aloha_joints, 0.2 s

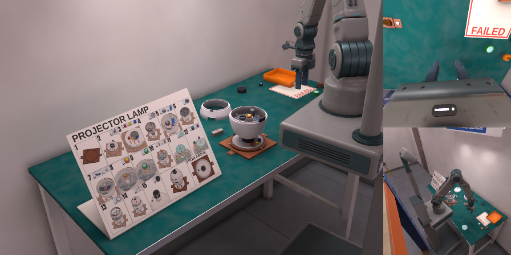R joints 48 31 9 131 -14 19 -27, 344 -236 104, 0 1 -100, 1 -100 -1, 40. Torso joints 589. Base. Camera -411 1208 790, 61 -63 -48, -74 -67 -5
[0.836, 0.536, 0.159, 2.291, -0.238, 0.336, -0.479, 0.37, 0.589, 0.000, 0.000, 0.000]

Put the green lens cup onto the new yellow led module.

[0.943, 0.642, 0.159, 2.148, -0.268, 0.375, -0.585, 0.37, 0.589, 0.000, 0.000, 0.000]
